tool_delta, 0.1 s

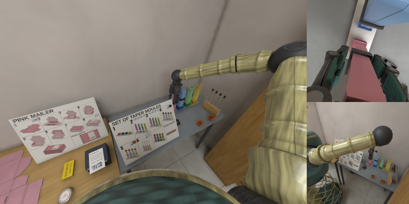R 173 576 660, 1 100 1, 46 0 -89, 46. Base. Camera 722, 0 67 74, 100 0 0

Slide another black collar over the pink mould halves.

R500500500500500500503 B500500500
